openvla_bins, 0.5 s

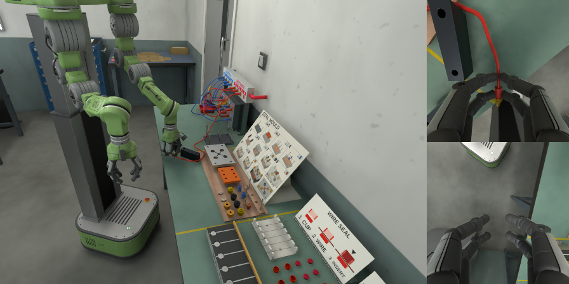R -311 122 870, -6 85 53, 93 -14 33, 27, tips 18 -21 147, 18 21 146, -18 22 146, -18 -21 146. L -212 62 1244, -5 85 52, -51 43 -75, 1, tips 18 9 144, 18 -8 143, -18 -10 144, -18 12 144. Base. Camera 756, 6 -85 -52

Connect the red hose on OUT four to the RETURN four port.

128 128 128 128 128 128 53 128 128 128 128 128 128 128 128 128 128 128 128 158 92 101 140 134 153 0 128 128 128 128 128 128 128 128 128 128 128 128 128 128 128
